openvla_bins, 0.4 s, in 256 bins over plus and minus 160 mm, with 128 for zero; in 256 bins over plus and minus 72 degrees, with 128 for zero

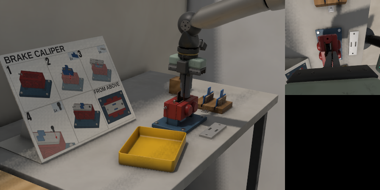R 139 -5 1397, -3 95 31, 85 19 -50, 3. Camera 524, 4 -95 -31

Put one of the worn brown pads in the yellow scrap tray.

128 77 105 130 133 133 1
